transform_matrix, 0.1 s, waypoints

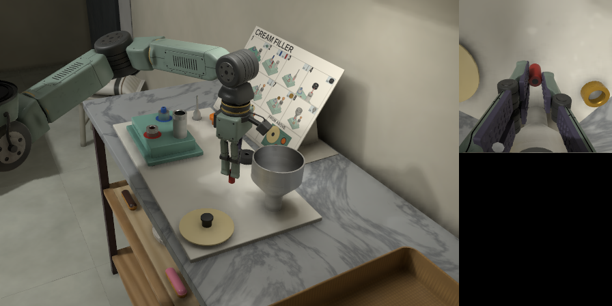R 662 -262 87, 1 -1 -100, 92 39 0, 14. Camera 79 -909 664, 56 64 -53, 77 -64 5
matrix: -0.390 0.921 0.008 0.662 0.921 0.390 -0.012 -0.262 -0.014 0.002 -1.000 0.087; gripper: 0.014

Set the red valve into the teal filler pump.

matrix: -0.399 0.917 0.003 0.631 0.917 0.399 -0.012 -0.206 -0.012 -0.002 -1.000 0.130; gripper: 0.008
